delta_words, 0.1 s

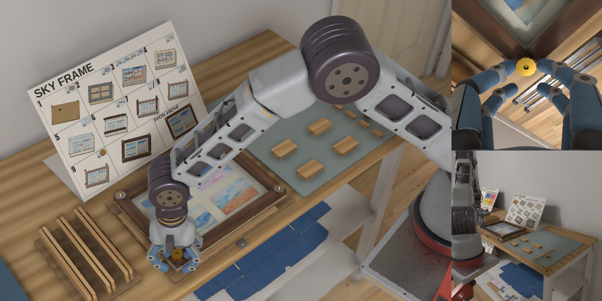R -103 1060 708, 0 100 0, 100 0 -6, 27, tips 18 -21 146, 18 21 147, -18 22 146, -18 -21 146. Base. Camera 1919, 0 72 70, 100 0 0

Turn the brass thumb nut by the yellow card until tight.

R left 1 away 1 cw 3 close 10t500506500i500493500m500493500r500507500 B500500500
